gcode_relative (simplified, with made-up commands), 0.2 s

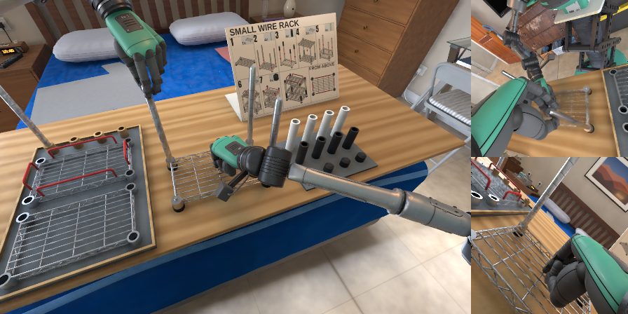R 524 99 233, 28 28 -92, 64 66 40, 0, tips 21 44 80, 17 50 125, 6 44 74, -10 40 66, -22 38 60. L 545 238 443, -1 0 -100, 60 80 -1, 9, tips 15 -34 124, 25 -60 126, 7 -55 125, -10 -43 56, -22 -42 51. Base. Head 6 39. Camera 142 7 683, 68 8 -73, 10 -100 -1

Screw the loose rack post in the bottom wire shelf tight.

T2 G91 G1 X0.1 Y0.0 Z-0.4 A0.1 B-0.1 C13.0 S11.5
T2 M100 (thumb) 0.0 1.0 0.7
T2 M100 (index) 0.0 -2.0 0.1
T2 M100 (middle) 0.0 -2.1 0.3
